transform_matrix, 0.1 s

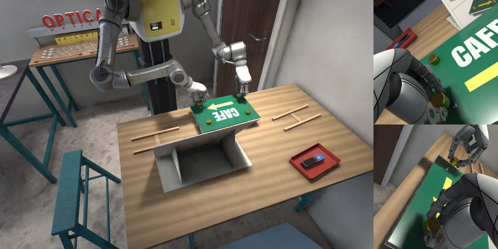R 527 -1 106, 0 0 -100, 21 98 0, 19, tips 16 33 134, 26 68 135, 6 68 135, -11 47 60. L 578 242 104, 0 1 -100, -99 17 0, 18, tips 16 -34 134, 26 -68 135, 6 -67 135, -11 -46 60. Base. Camera 1281 -440 819, -63 30 -71, 47 88 -4
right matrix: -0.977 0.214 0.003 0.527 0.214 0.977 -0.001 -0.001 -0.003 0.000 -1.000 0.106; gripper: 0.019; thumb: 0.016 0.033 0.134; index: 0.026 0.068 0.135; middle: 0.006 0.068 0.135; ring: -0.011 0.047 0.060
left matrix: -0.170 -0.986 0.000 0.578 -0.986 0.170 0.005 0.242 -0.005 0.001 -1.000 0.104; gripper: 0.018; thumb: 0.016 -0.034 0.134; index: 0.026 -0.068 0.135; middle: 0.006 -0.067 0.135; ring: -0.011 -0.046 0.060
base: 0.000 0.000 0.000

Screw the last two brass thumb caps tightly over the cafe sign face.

right matrix: -0.998 0.067 0.002 0.531 0.067 0.998 0.000 0.007 -0.002 0.000 -1.000 0.105; gripper: 0.004; thumb: 0.016 0.048 0.129; index: 0.024 0.060 0.132; middle: 0.007 0.061 0.132
left matrix: -0.183 -0.983 0.001 0.577 -0.983 0.183 -0.003 0.235 0.003 -0.002 -1.000 0.101; gripper: 0.003; thumb: 0.016 -0.049 0.129; index: 0.024 -0.059 0.133; middle: 0.006 -0.060 0.132
